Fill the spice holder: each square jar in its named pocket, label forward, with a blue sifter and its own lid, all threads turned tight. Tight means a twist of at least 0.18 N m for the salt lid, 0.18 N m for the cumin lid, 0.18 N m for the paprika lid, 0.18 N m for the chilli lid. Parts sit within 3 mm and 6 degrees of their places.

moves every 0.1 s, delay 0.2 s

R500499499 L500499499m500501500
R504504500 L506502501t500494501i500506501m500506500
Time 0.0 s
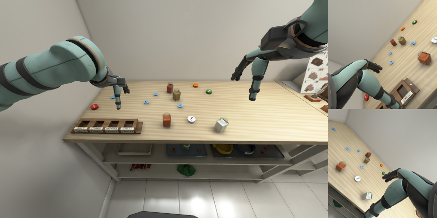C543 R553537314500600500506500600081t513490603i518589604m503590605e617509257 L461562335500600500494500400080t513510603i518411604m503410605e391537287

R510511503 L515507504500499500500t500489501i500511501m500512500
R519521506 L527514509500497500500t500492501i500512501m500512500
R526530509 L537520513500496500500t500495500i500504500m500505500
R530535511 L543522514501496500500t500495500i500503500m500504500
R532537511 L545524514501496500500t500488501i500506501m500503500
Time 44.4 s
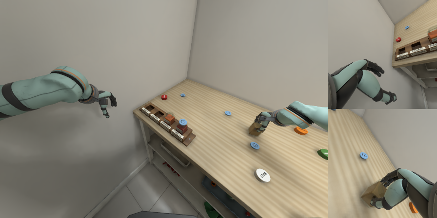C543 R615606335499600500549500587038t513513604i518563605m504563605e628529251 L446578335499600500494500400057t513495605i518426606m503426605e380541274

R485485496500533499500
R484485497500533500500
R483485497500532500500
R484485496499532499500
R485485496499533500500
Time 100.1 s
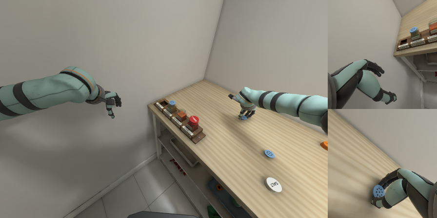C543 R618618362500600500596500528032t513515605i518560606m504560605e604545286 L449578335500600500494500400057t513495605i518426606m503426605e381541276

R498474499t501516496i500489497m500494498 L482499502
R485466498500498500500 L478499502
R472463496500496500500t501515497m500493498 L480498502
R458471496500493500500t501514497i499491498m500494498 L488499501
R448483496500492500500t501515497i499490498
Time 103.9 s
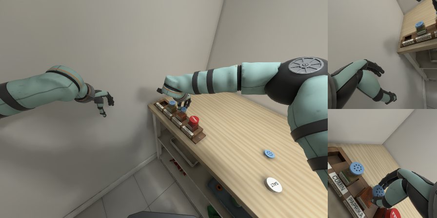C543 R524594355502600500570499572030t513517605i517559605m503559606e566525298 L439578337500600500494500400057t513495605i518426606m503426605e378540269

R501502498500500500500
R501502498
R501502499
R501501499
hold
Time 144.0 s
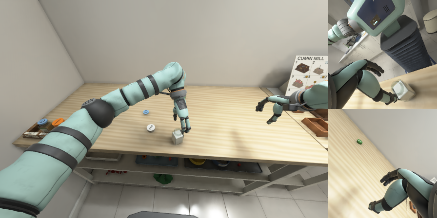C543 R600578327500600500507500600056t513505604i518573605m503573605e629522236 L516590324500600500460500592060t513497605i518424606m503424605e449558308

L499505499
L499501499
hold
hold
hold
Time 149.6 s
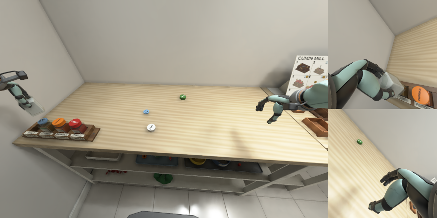C543 R601578327500600500507500600056t513505604i518573605m503573605e630522236 L356566336501600501580500440038t513488605i518437605m503437605e371531247

L455499504499469501500
L458510504499471501500
L472530502499480501500
L488548501499490502500
L496553499500496502500
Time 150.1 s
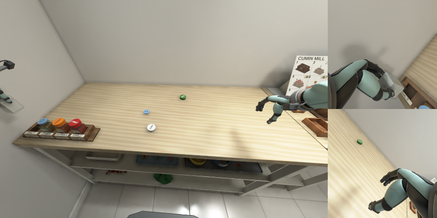C543 R601578327500600500507500600056t513505604i518573605m503573605e630522236 L333571338502600501599499490038t513488605i518437605m503437605e374544264

L500550498
L502539499
L502525500
L502512499
L502504499
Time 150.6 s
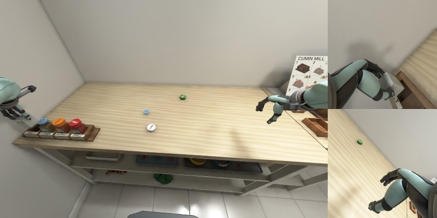C543 R601578327500600500507500600056t513505604i518573605m503573605e630522236 L331595338500600501600500494038t513488605i518437605m503437605e373553263

hold
hold
hold
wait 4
L503497499
hold
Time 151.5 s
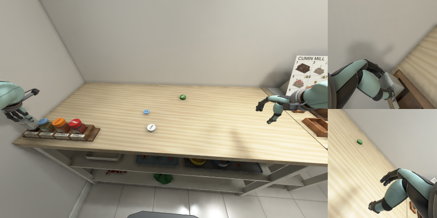C543 R601578327500600500507500600056t513505604i518573605m503573605e630522236 L331597338500600501600500494038t513488605i518437605m503437605e373553263

hold
hold
L502499499500501500500
L503501499
L503502498500501500500
L502502498
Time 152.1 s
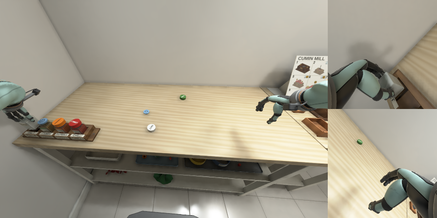C543 R601578327500600500507500600056t513505604i518573605m503573605e630522236 L332597338500600500600500493038t513488605i518437605m503437605e373553262

L501502499
L500503499
L501503499
L502504499
L501503499
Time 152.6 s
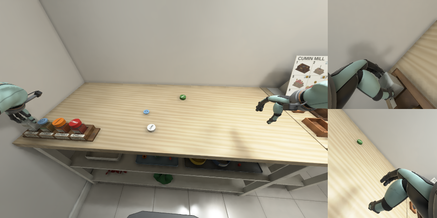C543 R601578327500600500507500600056t513505604i518573605m503573605e630522236 L333600338500600500600500492038t513487605i518437605m503437605e373554262

L501503499
L502502498
L502502498
L502502499
L502503499
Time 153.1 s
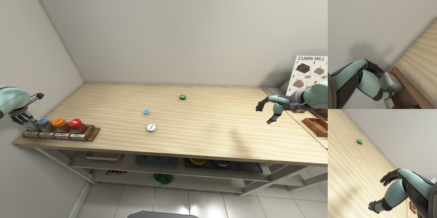C543 R601578327500600500507500600056t513505604i518573605m503573605e630522236 L333603338500600500600500492038t513487605i518437605m503437605e373556262

L502503499
L502503499
hold
L502499499
hold
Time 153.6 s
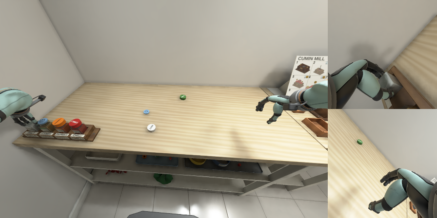C543 R601578327500600500507500600056t513505604i518573605m503573605e630522236 L333605338500600500600500492037t513487604i518437605m503437605e373557262

hold
L501497499
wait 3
L501498499t501474493i499517496m501510497
L502499499t500491499i500506499m500504499
Lt500501500i500499500m500499500
L502499500i500499500m500499500
L502499500t500502500i500499500m500499500
Lt500502500i500499500m500498500
Lt500506500i500495500m500495500
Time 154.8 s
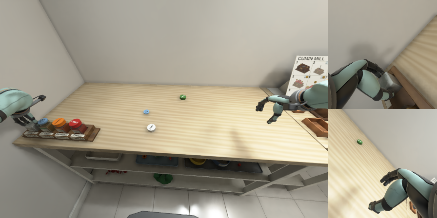C543 R601578327500600500507500600056t513505604i518573605m503573605e630522236 L333605338500600500600500492042t513489605i517434605m503434605e373557263

Lt500508500i500489500m500489500
Lt500506500m500491500
Lt500502500i500496500m500496500
hold
L501497498i500502500
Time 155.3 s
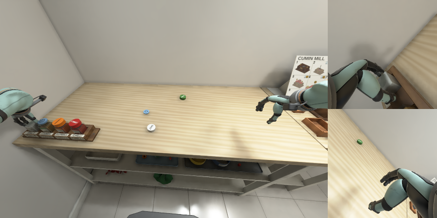C543 R601578327500600500507500600056t513505604i518573605m503573605e630522236 L333605338500600500600500492059t513496605i517424606m503424605e373557263

L501495498m500501500
L500485499
L501472499
L507459500500501500500
L514453502500503500500t500498500i500502500m500503500
